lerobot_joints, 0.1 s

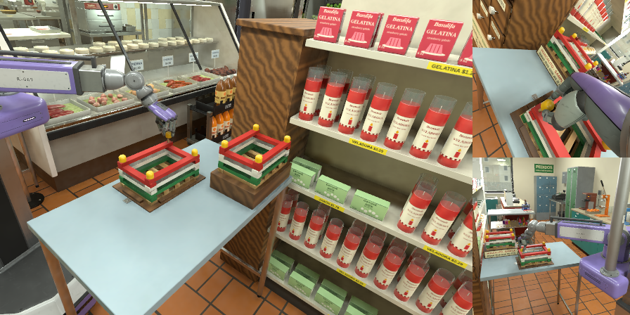R joints -36 89 51 -15 -54 25, 585 354 150, 0 0 -100, 96 26 0, 2, tips 15 32 121, 16 66 123, 7 33 70, -8 29 64, -17 31 56. Torso joints 705. Base. Camera 1187 -494 656, -29 81 -50, 92 39 9
{"j1.pos": -35.6, "j2.pos": 88.6, "j3.pos": 50.6, "j4.pos": -14.9, "j5.pos": -54.3, "j6.pos": 25.3, "grip.pos": 2, "thumb_x.pos": 15.2, "thumb_y.pos": 32.2, "thumb_z.pos": 121.5, "index_x.pos": 15.6, "index_y.pos": 65.6, "index_z.pos": 122.7, "middle_x.pos": 7.0, "middle_y.pos": 32.8, "middle_z.pos": 70.0, "ring_x.pos": -7.7, "ring_y.pos": 29.0, "ring_z.pos": 64.3, "little_x.pos": -16.9, "little_y.pos": 31.1, "little_z.pos": 56.4, "t1.pos": 704.7, "forward.pos": 0.0, "left.pos": 0.0, "turn_left.pos": 0.0}

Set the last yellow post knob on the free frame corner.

{"j1.pos": -35.3, "j2.pos": 87.9, "j3.pos": 48.5, "j4.pos": -14.9, "j5.pos": -53.6, "j6.pos": 25.2, "grip.pos": 0, "thumb_x.pos": 17.1, "thumb_y.pos": 45.3, "thumb_z.pos": 117.2, "index_x.pos": 17.4, "index_y.pos": 52.0, "index_z.pos": 119.8, "middle_x.pos": 7.0, "middle_y.pos": 32.5, "middle_z.pos": 70.2, "ring_x.pos": -7.9, "ring_y.pos": 29.3, "ring_z.pos": 63.1, "little_x.pos": -16.3, "little_y.pos": 31.2, "little_z.pos": 57.2, "t1.pos": 704.7, "forward.pos": -0.1, "left.pos": -0.1, "turn_left.pos": 0.0}
